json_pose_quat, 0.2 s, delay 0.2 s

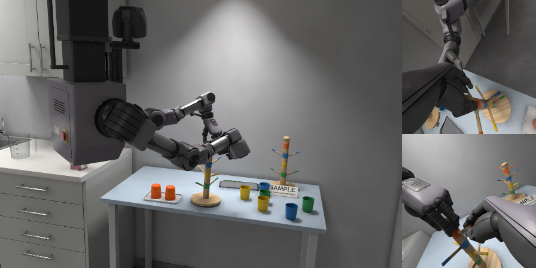R 699 109 1093, -22 88 -42, 97 25 0, 0, tips 16 44 123, 21 56 126, 5 47 123, -12 43 56, -28 40 51. L 679 173 1112, -3 21 -98, -13 97 21, 30, tips 16 -26 124, 23 -72 125, 5 -71 125, -11 -41 61, -27 -38 54. Base. Camera -418 -1198 1568, 59 78 -22, 80 -60 3
{"right": {"position": [0.699, 0.109, 1.093], "rotation": [0.426, -0.517, -0.664, -0.332], "gripper": 0.000, "thumb": [0.016, 0.044, 0.123], "index": [0.021, 0.056, 0.126], "middle": [0.005, 0.047, 0.123], "ring": [-0.012, 0.043, 0.056], "little": [-0.028, 0.040, 0.051]}, "left": {"position": [0.679, 0.173, 1.112], "rotation": [0.007, 0.064, -0.993, -0.104], "gripper": 0.030, "thumb": [0.016, -0.026, 0.124], "index": [0.023, -0.072, 0.125], "middle": [0.005, -0.071, 0.125], "ring": [-0.011, -0.041, 0.061], "little": [-0.027, -0.038, 0.054]}, "base": [0.000, 0.000, 0.000]}

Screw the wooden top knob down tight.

{"right": {"position": [0.699, 0.107, 1.092], "rotation": [0.425, -0.518, -0.665, -0.330], "thumb": [0.018, 0.062, 0.115], "index": [0.020, 0.044, 0.121], "middle": [0.005, 0.043, 0.120], "little": [-0.028, 0.041, 0.051]}, "left": {"position": [0.676, 0.173, 1.129], "rotation": [0.007, 0.073, -0.992, -0.104], "gripper": 0.051, "thumb": [0.014, -0.014, 0.124], "index": [0.023, -0.078, 0.126], "middle": [0.005, -0.077, 0.126], "ring": [-0.011, -0.040, 0.066], "little": [-0.027, -0.037, 0.059]}}
